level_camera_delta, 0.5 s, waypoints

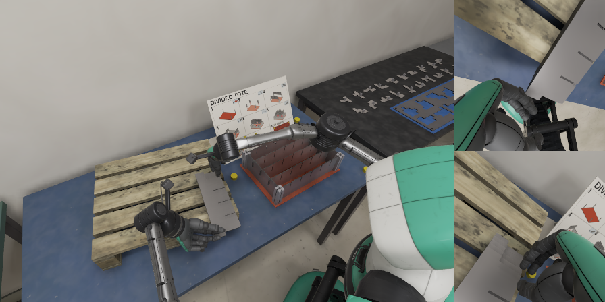R -41 676 551, 3 100 -7, -32 7 94, 13, tips 15 33 124, 24 61 125, 6 61 125, -10 40 66, -21 39 60. L -30 681 324, 95 30 4, 31 -94 -12, 27, tips 15 -26 124, 24 -68 125, 6 -68 125, -10 -40 66, -22 -39 60. Base. Camera 858, 0 72 69, 100 1 0

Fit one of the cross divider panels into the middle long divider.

R482531494501500500499t500500500i500499500m500500500r500500500l500500500 L459498471493489477499t500499500i500500500r500500500l500499500
